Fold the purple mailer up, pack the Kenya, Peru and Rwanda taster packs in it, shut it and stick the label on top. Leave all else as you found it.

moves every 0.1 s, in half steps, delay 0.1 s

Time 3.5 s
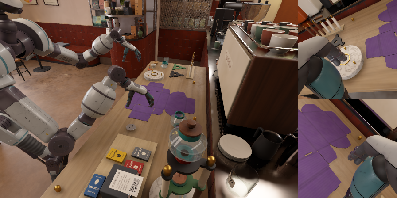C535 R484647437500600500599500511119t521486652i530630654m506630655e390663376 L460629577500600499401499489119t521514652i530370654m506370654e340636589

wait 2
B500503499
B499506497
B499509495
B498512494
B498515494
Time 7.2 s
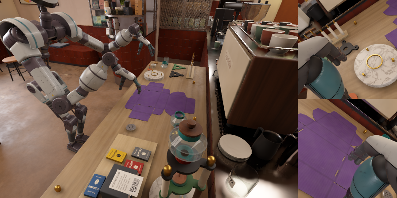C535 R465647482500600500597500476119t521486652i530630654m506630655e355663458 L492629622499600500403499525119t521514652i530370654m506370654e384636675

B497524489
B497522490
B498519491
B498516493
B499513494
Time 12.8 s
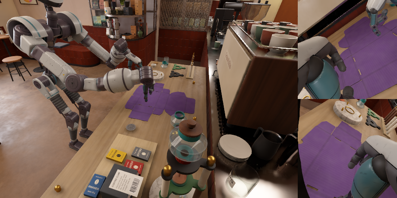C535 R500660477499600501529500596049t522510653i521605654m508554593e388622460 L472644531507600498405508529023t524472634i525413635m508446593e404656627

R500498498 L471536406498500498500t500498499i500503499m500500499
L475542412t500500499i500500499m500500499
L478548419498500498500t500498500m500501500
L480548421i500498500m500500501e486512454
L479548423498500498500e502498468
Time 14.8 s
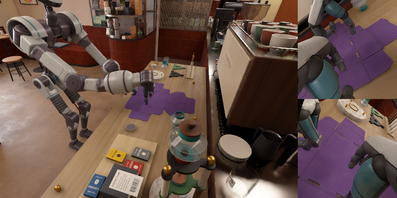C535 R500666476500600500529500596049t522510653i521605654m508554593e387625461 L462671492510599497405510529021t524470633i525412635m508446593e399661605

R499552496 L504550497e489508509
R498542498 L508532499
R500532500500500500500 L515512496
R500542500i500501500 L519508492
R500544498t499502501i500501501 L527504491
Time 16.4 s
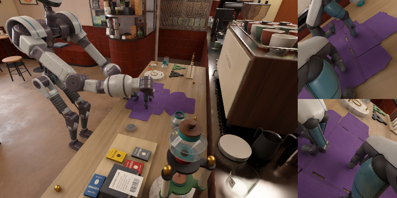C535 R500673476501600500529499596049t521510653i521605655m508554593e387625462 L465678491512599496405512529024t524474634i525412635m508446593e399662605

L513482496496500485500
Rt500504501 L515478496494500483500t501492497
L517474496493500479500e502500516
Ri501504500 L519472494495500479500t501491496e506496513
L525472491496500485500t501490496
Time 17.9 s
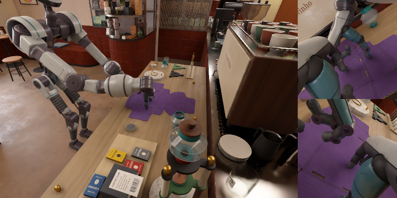C535 R500673476501600500529500596049t522510653i522605654m508554593e387625462 L473663488530595491409531528021t524471633i525412635m508446593e402659605

hold
Rt499504500 L508506497
Ri500504501 L511508495
L513510496
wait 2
Rt499504501
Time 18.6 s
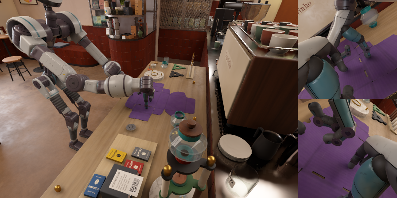C535 R500672476501600500529499596049t522511653i521605655m508554593e387625462 L474664488530595491409531528021t524471633i525412635m508446593e402659605

hold
L504506499
Ri500505499 L492500503500500500500
Rt499503500 L475496509e494506515
Rt500509500i501495500m500500498 L459510519e484514528
Rt500516499i501485500m500499496 L456536529
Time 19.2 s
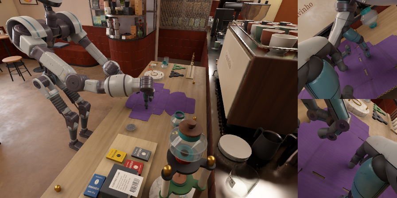C535 R500672476501600500529500596049t522510654i521605654m509555592e387625462 L467664491530595491409532528021t524471633i525412635m508446593e401660608

Rt500514499i501486500 L472560531
Rt500511499i501491500m500500496 L495566528
R500546498t501507500i501494500m500500496 L525550523
Rt501504500i501497500m500500496 L546530520e511492524
Rt500502500i500498500m500500496 L562500524501500506500
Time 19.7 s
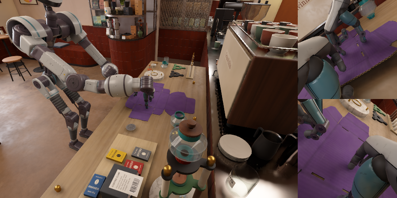C535 R500673476501600500529500596045t521513653i521603654m509554586e387625462 L468674497530595491409531528021t524471633i525412635m508446593e396664616

Rt500501500i500499500 L563486532503500508500
Ri500500501m500501500 L568474541504500513500
Rt500500501m500500502 L571470547504500517500
Rm500500503 L581470544506500519500t499499499
Rm500500503 L592476540506500519500e554452503
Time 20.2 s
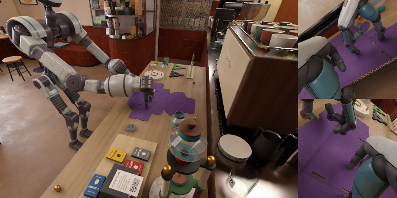C535 R500672476501600500529500596045t521513653i521604655m509554586e387625462 L483668508520598494407521529023t525472634i525412635m508446593e405656620

Rt500498500i501500500m500500503 L596490526507500521500t498498498e554450488
Rm500500503 L591506513507500523500e548454474
Ri501501500 L573518499506500519500t498497498e534466468
Rm500500502 L551524492503500512500
L531522492t498497499
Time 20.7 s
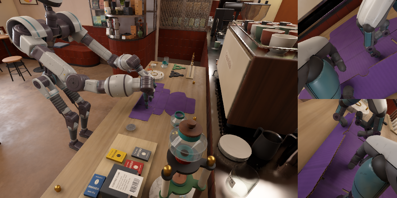C535 R500673476501600500529500596045t522513653i521603654m509554590e387625462 L500668511504600499405504529022t524472633i525412635m508446593e415646615

hold
hold
hold
hold
Rm500500501 L490496513500502496500t500498500
L474486531499504492500
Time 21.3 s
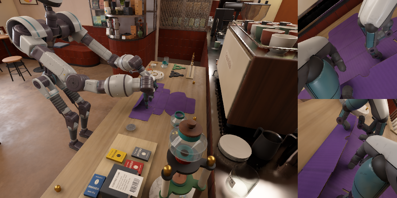C535 R500673476501600500529500596045t522513653i521604654m508554590e387625462 L501668511504600498405504530022t523471633i525412635m508446593e415647615

L462488560497512492500
L460500580498518498500t501498500
L471520591502522502500t501499500
L484536585503522506500e477494602
L507560573505524511500
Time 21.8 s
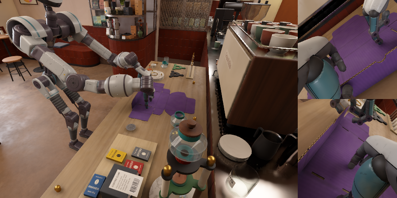C535 R500673476501600500529500596045t522513653i521603654m508554591e387625462 L492667529508600497409509541020t524469633i525412635m508446593e408649639

L525568556506528513500t500501500
L539554531506540513500
L542524505505554509500t500502500
L540500487501562504500
L535494478500564502500
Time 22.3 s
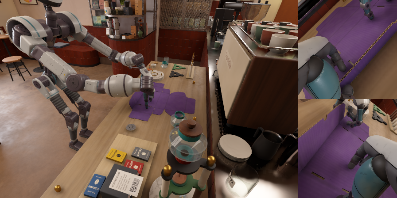C535 R500673476501600500529500596045t522513653i521603654m508554591e387625462 L498676538500600501433500574022t524471633i525412635m508446593e413641646

L530490471498564502500
L524492465500564502500t499500500
L517492460500564502500
L510494455500564504500t499499500
L504498454499564506500
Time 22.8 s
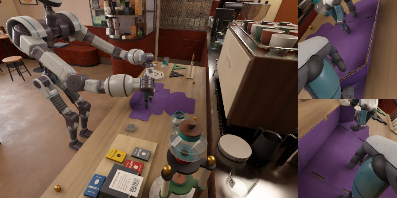C535 R500673476501600500529500596045t522513653i521603654m508554591e387625462 L502674531500600500477500597022t524472633i525412635m508446593e423632635

L496500451501562508500
L485502442501556510500
L474504432502546514500
L464512435504530515500t500498500
L460516447506514515500
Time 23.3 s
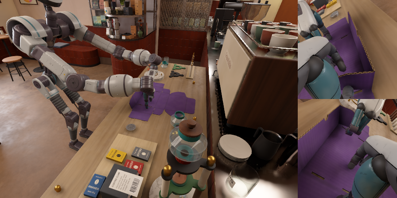C535 R500673476501600500529500596045t522513653i521603654m508554591e387625462 L497672518493600501523501597022t524472633i525412635m508446593e430626614

L460520467505504511500
L468516480
L483514492
L497510496500500502500
Lt501500500
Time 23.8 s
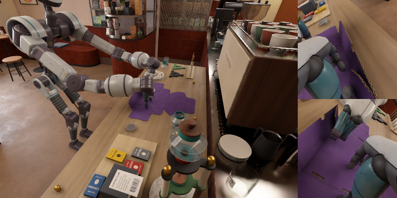C535 R500673476501600500529500596045t522513653i521603654m508554591e387625462 L489675512488599504526500596021t524470633i525412635m508446593e429628612

hold
hold
hold
hold
L504506497
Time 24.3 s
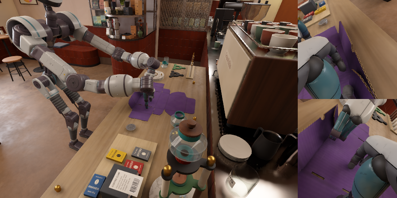C535 R500673476501600500529500596045t522513653i521604654m508554591e387625462 L488675512487599503527500596021t524470633i525412635m508446593e429628612

hold
L504508497t501501500
hold
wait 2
L510484503t500501500
L515460510500500498500
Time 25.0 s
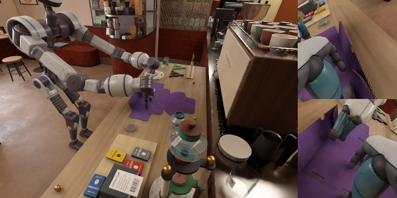C535 R500673476501600500529500596045t522513653i521604654m508554591e387625462 L488674512487599504527500596022t525471633i525412635m508446593e429628612

L521434523499500496500
L524428531499500494500e515472540
L545438540497494490500e515472544
L568460541496488485500t500499500e511476538
L592488540494484483500
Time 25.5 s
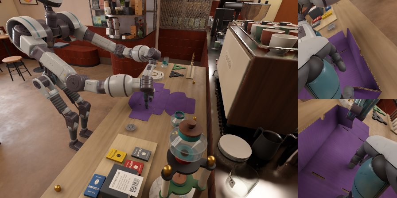C535 R500673476501600500529500596045t522513653i521603654m508554591e387625462 L497657521496600501523500597022t525471633i525412635m508446593e432622621

L604506535494480481500
L607520531492480483500
L603528527492480485500
L596540524489484489500
L588550521487486488500
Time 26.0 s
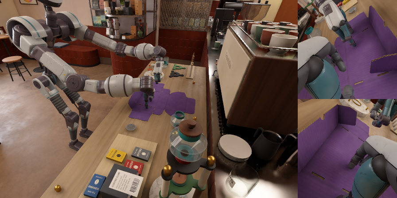C535 R500673476501600500529500596045t522513653i521604654m508554591e387625462 L522660529509599494507505600021t525471633i525412635m508446593e433619621

L586556521485486490500
L582560518487488490500
L567562512489490493500
L548566506493492495500
L527558497
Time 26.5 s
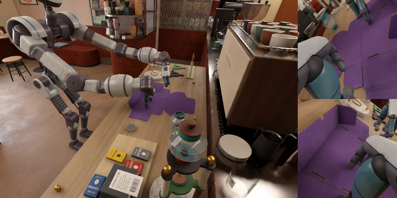C535 R500673476501600500529500596045t522513653i521603654m508554591e387625462 L539673534516598485498516599021t525471633i525412635m508446593e434619614

L511544491
L502528482500500498500
L498520480
L499512478
L499508478
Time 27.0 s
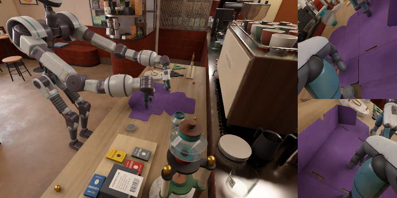C535 R500673476501600500529500596045t522513653i521603654m508554591e387625462 L539678530517597484498516599021t525471633i525412635m508446593e433621610

L500508484
Lt500499500
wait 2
L505508491t501498499
L505506491
L503500490496500501500t501497499
L503492492492500501500
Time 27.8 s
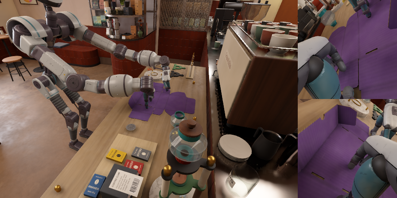C535 R500673476501600500529500596046t522512653i521603654m508554591e387625462 L538678529517597485498516599023t524473634i525412635m508446593e433621610

L503488492486502500500
L503486492484502500500t501496498
L503482490478504499500t501495498e494508513
L501478488476504499500
L500478484482502500500t501495498
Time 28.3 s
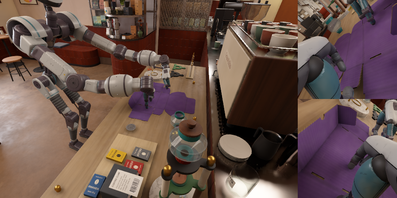C535 R500673476501600500529500596046t522512653i521603654m508554591e387625462 L538672529518594471501530596023t524472633i525412635m508446593e432623613

L498480480490502501500
L497480471
L496482469498500502500t502496500
L496488469
L497496473
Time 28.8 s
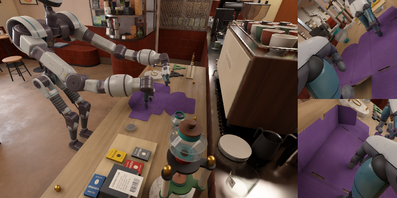C535 R500673476501600500529500596046t522513653i521603654m508554591e387625462 L537664524518592465501536593020t524469631i525412635m508446593e431623614

L501502478t502498501
Lt502499502
Lt502501502
Lt502502503
Lt501503503
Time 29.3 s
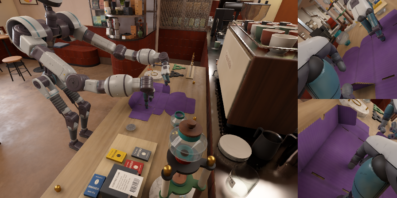C535 R500673476501600500529500596045t522513653i521603654m508554591e387625462 L536663522518592464502536593018t524468632i525412635m508446593e432623613

hold
Lt501503502
Lt501502502
Lt501502502
hold
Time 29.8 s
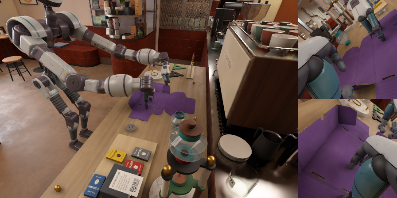C535 R500673476501600500529500596046t522513653i521603654m508554591e387625462 L536663522518592465502536593021t524470633i525412635m508446593e432623613

hold
hold
L511512511
L516512532
L522526549
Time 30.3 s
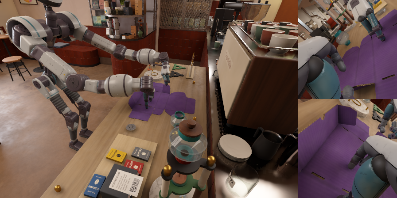C535 R500673476501600500529500596045t522513653i521604654m508554591e387625462 L537663524518592465502536593022t525472635i525412635m508446593e432623615

L522544549t500499499
L517562528
L506564499
L496538465504500500500t499500499
L491502444508498501500
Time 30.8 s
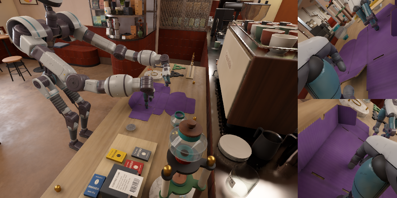C535 R500673476501600500529500596045t522513653i521603654m508554591e387625462 L539673531517592464501536593021t525471634i525412635m508446593e431624613

L486472430516496502500
L483466423524496503500e512476483
L480478413528496501500e514470467
L479500409526496501500e510472449
L480530415520496502500t500499500e503484440
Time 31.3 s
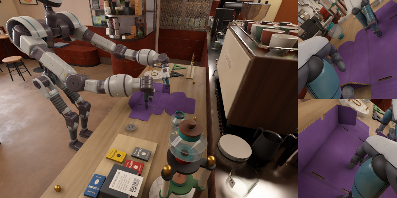C535 R500673476501600500529500596046t522513653i521603654m508554591e387625462 L534667514517597481498520598022t524471633i525412635m508446593e433619605

L486548434516498502500
L493554459510498501500
L499546478506500501500
L505532493t501499500
L505518495
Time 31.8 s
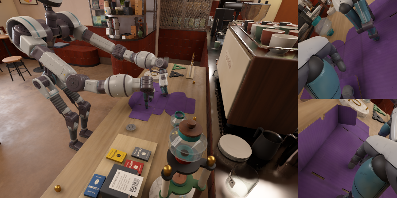C535 R500673476501600500529500596045t522513653i521603654m508554591e387625462 L530676502517598491497509600021t524470633i525412635m508446593e433618595

Lt501500500
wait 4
L506510499t500501500
hold
Lt500501501
hold
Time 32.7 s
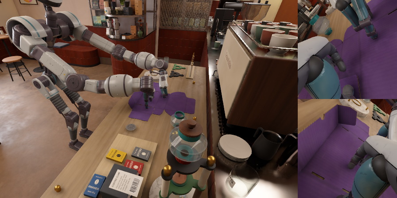C535 R500673476501600500529500596045t522513653i521603654m508554591e387625462 L530676502517598491497510599021t525470633i525412635m508446593e433618595

hold
hold
Lt499501500
L506498499
L508476503498500500500
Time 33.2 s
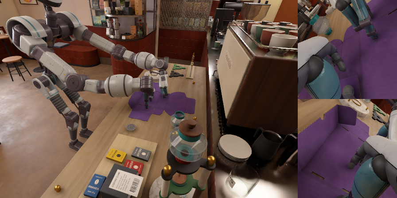C535 R500673476501600500529500596045t522513653i521603654m508554591e387625462 L530676502517598491497510599022t524471633i525412635m508446593e433618596

L508452515
L504438533
L499438554
L495450572
L497474586501504504500
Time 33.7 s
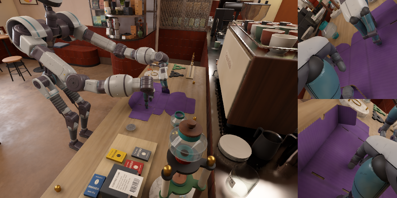C535 R500673476501600500529500596045t522513653i521603654m508554591e387625462 L529660515518598490497510599022t524471633i525412635m508446593e434619610

L504502597505510507500
L512524600509514507500e504488551
L514536600509516507500
L520538597507516507500
L529540590503512508500
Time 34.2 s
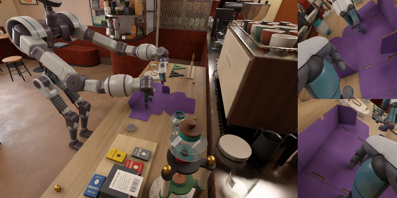C535 R500673476501600500529500596045t522513653i521603654m508554591e387625462 L530663538513599494508505600022t524471633i525412635m508446593e434617623

L538544581497510508500
L545546574491508507500
L541552557491506507500
L528558534495504505500
L515556510
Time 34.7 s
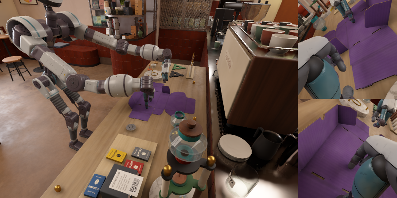C535 R500673476501600500529500596046t522513653i521603654m508554591e387625462 L537674555507599486514512598022t524471633i525412635m508446593e437612618

L507544495502500500500
L503526488
L500514482
L499510478t501499500
L499510474
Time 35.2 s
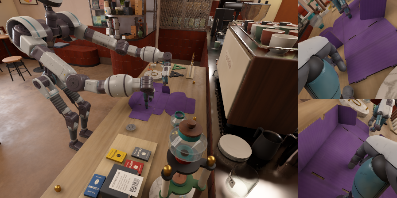C535 R500673476501600500529500596045t522513653i521603654m508554591e387625462 L537679553507599487514512598022t524471633i525412635m508446593e437613615

L501510478
hold
hold
L503510492
Lt501497499
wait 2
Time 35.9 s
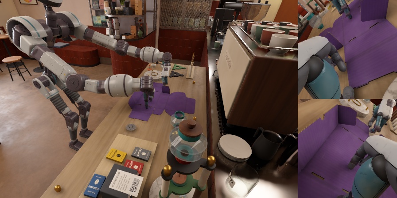C535 R500673476501600500529500596046t522512653i521603654m508554591e387625462 L536679551508599488514511598023t524473634i525412635m508446593e436613614

L503512490t501496498
L501510488498500502500
L501504488496500501500t501495498
L501498488492500503500
L503490488486500502500
L503484488484502502500t502494498
L501480488479502504500
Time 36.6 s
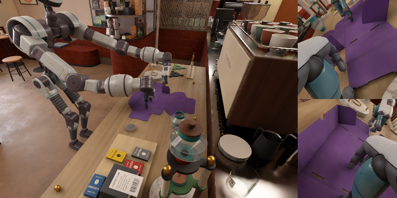C535 R500673476501600500529500596046t522512653i521603654m508554591e387625462 L536677551507598481515518597024t523473634i525412635m508446593e436614615

L500476484475502505500t502493498
L498476480481500504500
L497478473490500503500
L496480467t503492497
L494484463t503492498e497504506
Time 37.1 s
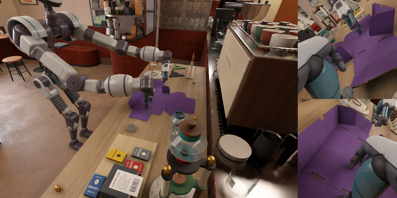C535 R500673476501600500529500596046t522512653i521603654m508554591e387625462 L535668549505595468515531594023t523473633i525412635m508446593e436614617

L493486457e496508503
L492490453e496512501
L494502463
hold
Lt503501502
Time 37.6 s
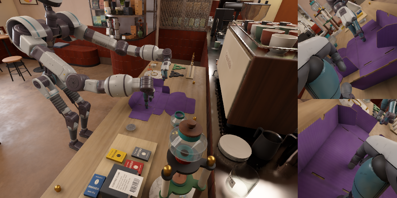C535 R500673476501600500529500596045t521513653i521604654m508554591e387625462 L533662542504595468516531594015t524464629i525412635m508446593e436615617

Lt503503503
Lt503505505
Lt503507506
Lt503507506
Lt503507506
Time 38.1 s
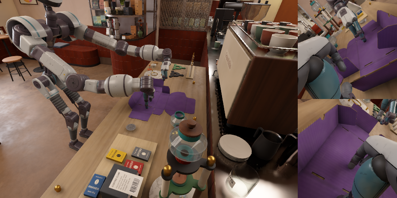C535 R500673476501600500529500596045t521513653i521603654m508554591e387625462 L533662542504594467516532594017t524467631i525412635m508446593e436614617

Lt503507506
hold
Lt503506505
hold
L502522496
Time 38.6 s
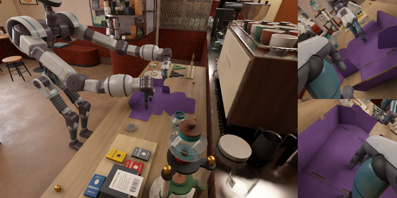C535 R500673476501600500529500596046t521513653i521603654m508554591e387625462 L533661542504595468516531594022t524472634i525412635m508446593e436614618

L501512508503498504500t503503503
L498496518509496507500
L493474523515494506500t503499501
L487452523519494506500t499497497
L478442515522492505500t498496496
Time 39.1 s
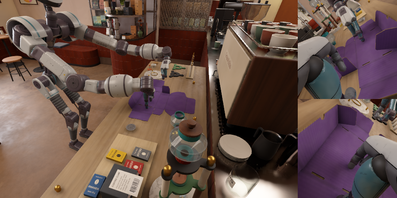C535 R500673476501600500529500596045t522513653i522604654m508554591e387625462 L531657546502597476512524596025t527475637i525412635m508446593e435614625

L473440503524492505500
L476452497522494505500
L484464496516496504500
L494488497508498503500
L504500499
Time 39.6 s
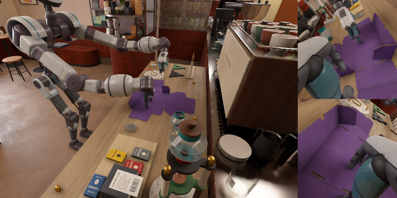C535 R500673476501600500529500596045t522513653i521604654m508554591e387625462 L525644549501600493506507600022t525471633i525412635m508446593e436611631

hold
hold
hold
Lt500501502i499498504
Lt500509512i497488514
L506508497t499525520i496472519
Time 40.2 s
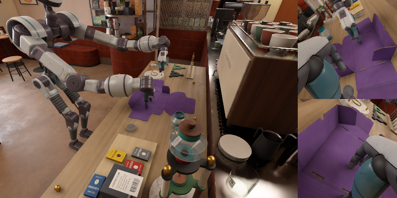C535 R500673476501600500529500596045t522513653i521603654m508554591e387625462 L525643549500600493506507600023t525472634i525411637m508446593e436611631

Lt501536517i498468514
Lt500533507i500475505
Lt497520499
Li500493498
Lt497503499
